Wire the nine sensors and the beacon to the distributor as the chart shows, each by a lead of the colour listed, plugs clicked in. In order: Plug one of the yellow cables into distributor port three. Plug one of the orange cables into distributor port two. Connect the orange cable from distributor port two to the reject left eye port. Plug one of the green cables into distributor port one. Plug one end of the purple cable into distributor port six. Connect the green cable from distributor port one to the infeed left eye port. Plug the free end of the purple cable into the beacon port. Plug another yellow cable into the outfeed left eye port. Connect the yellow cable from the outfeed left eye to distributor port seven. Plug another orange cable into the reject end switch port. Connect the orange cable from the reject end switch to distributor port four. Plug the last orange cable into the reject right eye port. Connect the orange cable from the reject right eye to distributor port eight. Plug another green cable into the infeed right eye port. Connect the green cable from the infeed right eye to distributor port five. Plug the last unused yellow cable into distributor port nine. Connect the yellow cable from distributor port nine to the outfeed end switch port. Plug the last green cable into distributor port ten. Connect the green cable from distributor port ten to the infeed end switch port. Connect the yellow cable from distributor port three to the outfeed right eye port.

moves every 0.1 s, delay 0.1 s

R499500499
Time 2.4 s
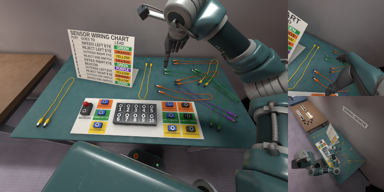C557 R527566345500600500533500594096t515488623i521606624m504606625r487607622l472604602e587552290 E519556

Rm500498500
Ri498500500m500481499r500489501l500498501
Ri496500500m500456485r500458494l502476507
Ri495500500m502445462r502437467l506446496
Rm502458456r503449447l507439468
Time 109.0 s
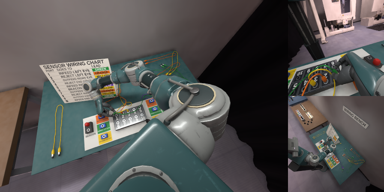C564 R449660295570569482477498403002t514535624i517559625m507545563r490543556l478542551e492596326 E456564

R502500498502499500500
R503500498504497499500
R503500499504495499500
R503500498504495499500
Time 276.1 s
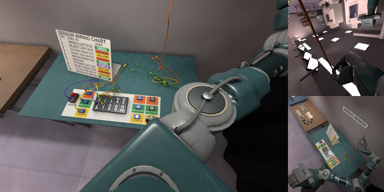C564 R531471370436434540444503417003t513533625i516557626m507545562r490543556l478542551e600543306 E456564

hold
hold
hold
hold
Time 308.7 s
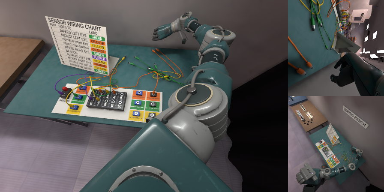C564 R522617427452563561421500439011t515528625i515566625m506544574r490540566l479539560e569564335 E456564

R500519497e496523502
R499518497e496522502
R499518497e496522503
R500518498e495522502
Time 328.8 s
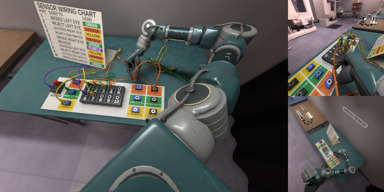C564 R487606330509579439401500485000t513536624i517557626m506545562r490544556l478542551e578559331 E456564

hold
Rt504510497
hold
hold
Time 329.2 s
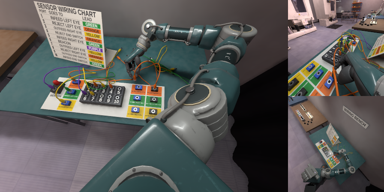C564 R487606330509579439401500485000t514536624i517557626m506545562r490544556l478542551e578559331 E456564

hold
hold
hold
hold
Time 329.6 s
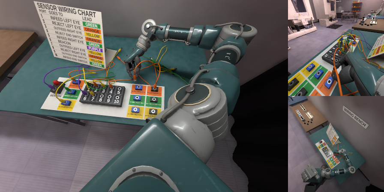C564 R487606330509579439401500485000t515536624i517557626m506545562r490544556l478542551e578559331 E456564

hold
hold
hold
hold
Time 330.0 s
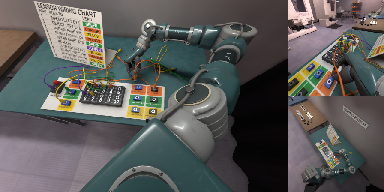C564 R487606330509579439401500485000t515536624i517557626m506545562r490544556l478542551e578559331 E456564

hold
hold
hold
hold
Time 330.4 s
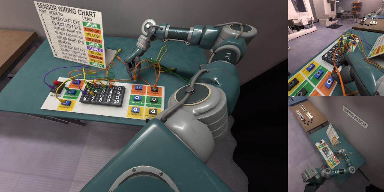C564 R487606330509579439401500485000t515536624i517557626m506545562r490544556l478542551e578559331 E456564

hold
hold
hold
hold
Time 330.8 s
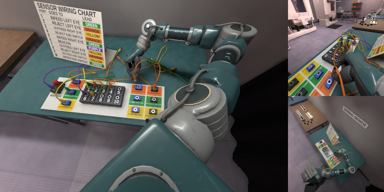C564 R487606330509579439401500485000t515536624i517557626m506545562r490544556l478542551e578559331 E456564

hold
hold
hold
hold
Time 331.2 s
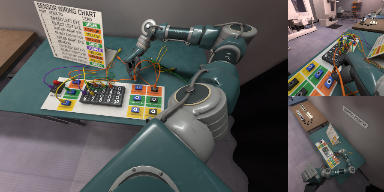C564 R487606330509579439401500485000t515536624i517557626m506545562r490544556l478542551e578559331 E456564

hold
hold
hold
hold
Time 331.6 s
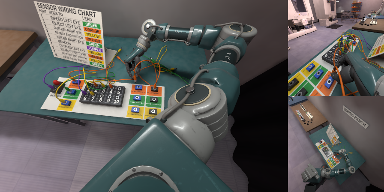C564 R487606330509579439401500485000t515536624i517557626m506545562r490544556l478542551e578559331 E456564

hold
hold
hold
hold
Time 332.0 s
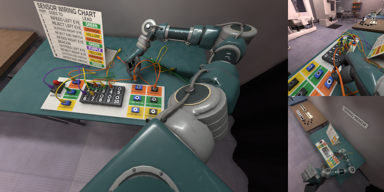C564 R487606330509579439401500485000t515536624i517557626m506545562r490544556l478542551e578559331 E456564

hold
hold
hold
hold
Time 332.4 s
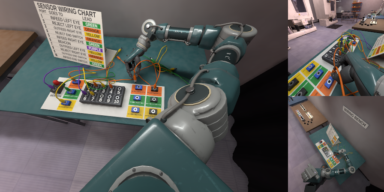C564 R487606330509579439401500485000t515536624i517557626m506545562r490544556l478542551e578559331 E456564

hold
hold
hold
hold
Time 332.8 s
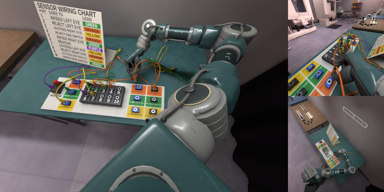C564 R487606330509579439401500485000t515536624i517557626m506545562r490544556l478542551e578559331 E456564

hold
hold
hold
hold
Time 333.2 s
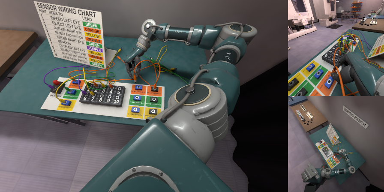C564 R487606330509579439401500485000t515536624i517557626m506545562r490544556l478542551e578559331 E456564

hold
hold
hold
hold
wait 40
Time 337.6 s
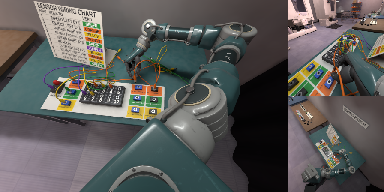C564 R487606330509579439401500485000t515536624i517557626m506545562r490544556l478542551e578559331 E456564

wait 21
R504500496503501502500
R508501492506502503500
R510502490508502504500
R509503491507502504500
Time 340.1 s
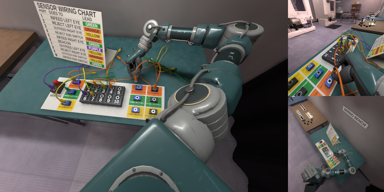C564 R488606329507582442401498486000t515536624i517557626m506545562r490544556l478542551e582556329 E456564

R506506494504501502500
R503510496
R501511498
R500509499
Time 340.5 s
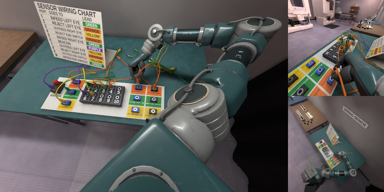C564 R491609327503585448401496487000t515536624i517557626m506545562r490544556l478542551e585552326 E456564

hold
hold
hold
hold
hold
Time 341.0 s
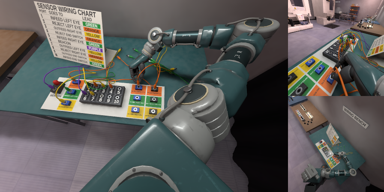C564 R491612327503585448401496487000t515536624i517557626m506545562r490544556l478542551e585552326 E456564

hold
hold
R500500498
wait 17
R501500498502500501500
R501500498504500501500
R501501498
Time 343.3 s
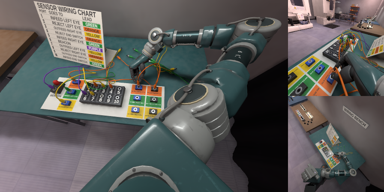C564 R491612327502586450401495487000t515536624i517557626m506545562r490544556l478542551e585552325 E456564

R500502498
R500504499
R500504499
R500503498
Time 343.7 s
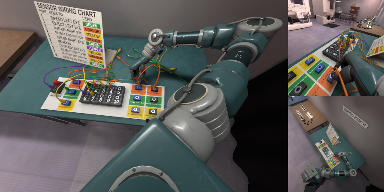C564 R492614327502587451401495487000t515536624i517557626m506545562r490544556l478542551e586551325 E456564

hold
R500501495
R500501494
hold
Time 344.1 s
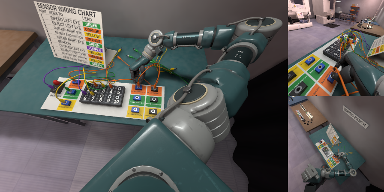C564 R492614326502587451401495487000t515536624i517557626m506545562r490544556l478542551e586551325 E456564

hold
R500500499
hold
hold
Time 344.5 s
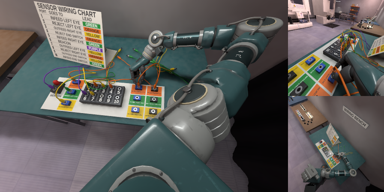C564 R492614326502587451401495487000t515536624i517557626m506545562r490544556l478542551e586551325 E456564

hold
hold
hold
hold
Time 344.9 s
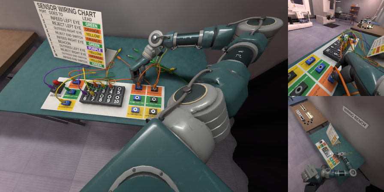C564 R492614326502587451401495487000t515536624i517557626m506545562r490544556l478542551e586551325 E456564

hold
hold
hold
hold
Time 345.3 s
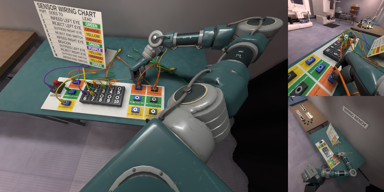C564 R492614326502587451401495487000t515536624i517557626m506545562r490544556l478542551e586551325 E456564

hold
hold
hold
hold
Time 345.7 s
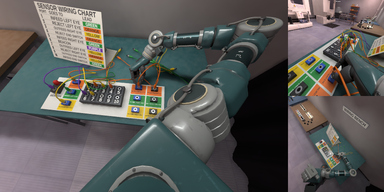C564 R492614326502587451401495487000t515536624i517557626m506545562r490544556l478542551e586551325 E456564

hold
hold
hold
hold
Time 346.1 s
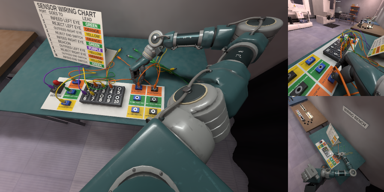C564 R492614326502587451401495487000t515536624i517557626m506545562r490544556l478542551e586551325 E456564

hold
hold
hold
hold
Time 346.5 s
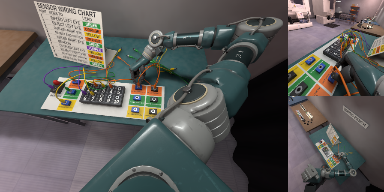C564 R492614326502587451401495487000t515536624i517557626m506545562r490544556l478542551e586551325 E456564

hold
hold
hold
hold
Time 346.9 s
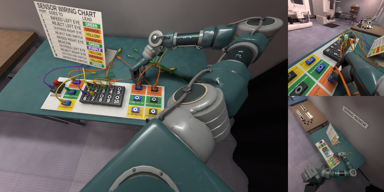C564 R492614326502587451401495487000t515536624i517557626m506545562r490544556l478542551e586551325 E456564

hold
hold
hold
hold
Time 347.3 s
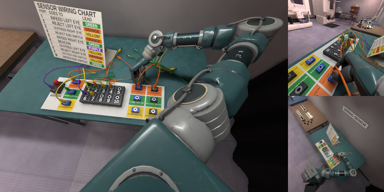C564 R492614326502587451401495487000t515536624i517557626m506545562r490544556l478542551e586551325 E456564

hold
Rt501513496i502486495
R499500499t501514495i502485494
R499502499i502484494
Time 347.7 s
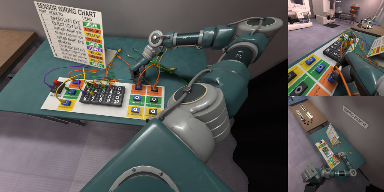C564 R492614326502587451401495487000t515536624i517557626m506545562r490544556l478542551e586551325 E456564

R500504499t502515495
R500505498t502516494i503483493
R500506498t502520492i503480491
R501507498t502523491i504477489
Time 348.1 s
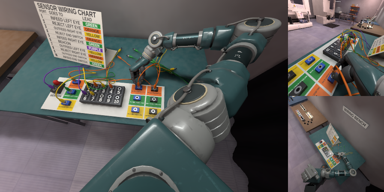C564 R491615326502587451401495487000t516536624i518557626m506545562r490544556l478542551e585552326 E456564

R501507498t502526489i500474487
R500507498t504528488i496473486
R500508498t507530485i503468482
Rt507531485i505468482
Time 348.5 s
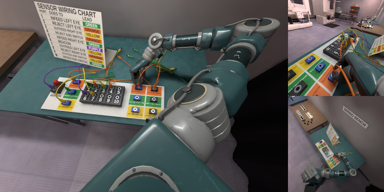C564 R492617326502587451401495487000t511537623i517557625m506545562r490544556l478542551e585552326 E456564

hold
hold
R499504499
R499502499
R499500499
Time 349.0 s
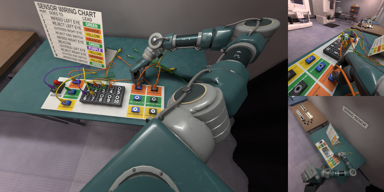C564 R492617326502587451401495487000t511536623i517557626m506545562r490544556l478542551e585552326 E456564

R499498499
R498498500
R498497500
hold
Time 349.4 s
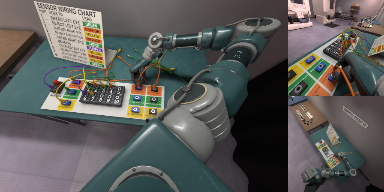C564 R492616326503587451401496487001t510535623i517557626m506545562r490544556l478542551e585552326 E456564

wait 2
R499499499
R499501499t509533485
R499500499t508524491i504476489m500500502r500499502l501500501
R499499499t506507498i500494497m500499506r500498506l501500503
Rt506495501i499507500m500497508r500496507l501498506
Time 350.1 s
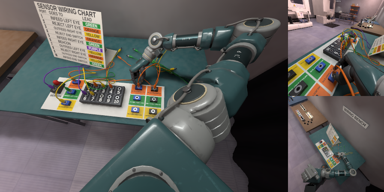C564 R492616326502587451401496487001t510535624i516557625m506545563r490543557l478541552e585552326 E456564

Rt506493501i499509500m500499508r500498507
Rt505493501i499509500m500500505r500499505l500499503
Ri499505500m500501503r500500502l500500502
Rt500499500i500501500m500500502r500500502l500500502
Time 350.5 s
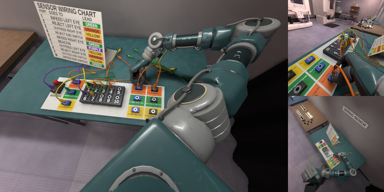C564 R491616326502587451401495487012t516528625i515566625m506544572r490540565l478540557e585552325 E456564

Ri500499500
Rt499501500
R500500499
hold
Rl501499501
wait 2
R497489511502499501500
R494479524505498502500
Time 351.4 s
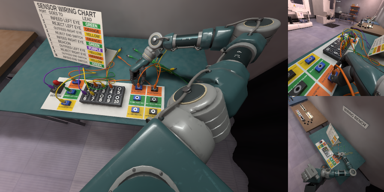C564 R492616326502587451401495487012t515528625i515566625m506543574r490540566l479539560e585552325 E456564

R489475537510495504500
R485476546516492506500
R482479551520490509500e481512515
R481482551522488511500e478509516
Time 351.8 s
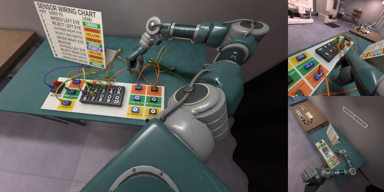C564 R487607342500593464403492479011t515528625i515566625m506543574r490540566l479539560e581556329 E456564

R481486549522488513500
R482489547521487514500
R483491546520487515500
R483492543520487516500
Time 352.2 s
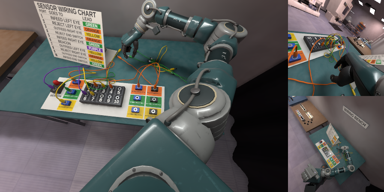C564 R479601366485599494411484457011t515528625i515566625m506543574r490540566l479539560e572560335 E456564

R487493532520489515500
R491495521521491513500
R498504510524493511500
R501515504526495509500
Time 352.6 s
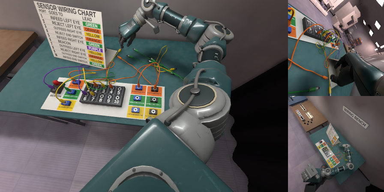C564 R472598382463591518424482438011t515528625i515566625m506543574r490540566l479539560e567563337 E456564

R496525504526496510500
R486531507524496511500
R478532507518498509500
R473529506511499506500
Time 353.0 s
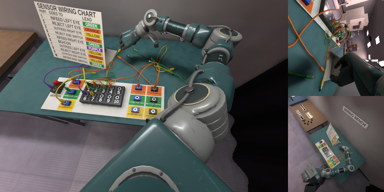C564 R469608386448572546430496428011t515528625i515566625m506543574r490540566l479539560e572565334 E456564

R475522503506499503500
R481514501
R490506499
hold
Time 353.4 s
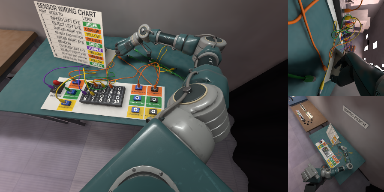C564 R459618389444563553431500427011t515528625i515566625m506543574r490540566l479539560e566573336 E456564

R500499498
hold
R500502499
R501513499498497502500
